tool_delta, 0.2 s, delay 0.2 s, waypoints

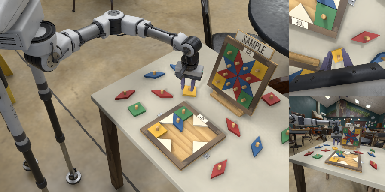R 169 1050 1081, 1 100 0, -94 1 33, 30. Base. Camera 1921, -1 71 70, 100 2 0

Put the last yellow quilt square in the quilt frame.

R500500500 B525426561
